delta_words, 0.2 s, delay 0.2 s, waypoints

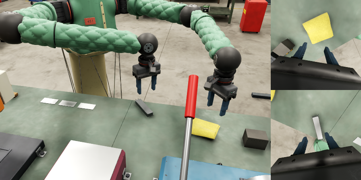R 40 527 830, 0 100 0, -90 0 -44, 60. L 310 536 701, 0 100 0, -43 0 90, 60. Camera 636, -1 54 84, 100 2 0

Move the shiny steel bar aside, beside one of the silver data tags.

R left 10 down 40 tipaway 0 open 10 L right 1 tipaway 0
